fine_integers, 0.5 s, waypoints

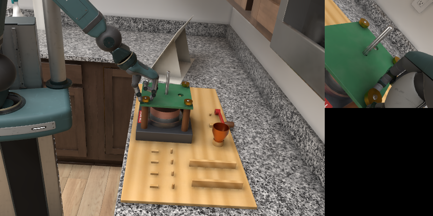R 109 445 1086, 1 4 -100, 14 99 4, 11, tips 11 29 124, 16 65 125, 7 45 62. Base. Camera 980 180 1556, -82 31 -49, 31 95 8
10931,44542,108644,2170,31263,589,1106,1090,2891,12392,1586,6475,12520,686,4518,6246,0,0,0

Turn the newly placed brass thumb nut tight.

11165,44463,108724,3861,31816,792,0,2676,7291,10091,2389,2429,10237,683,4526,6324,4,0,-2
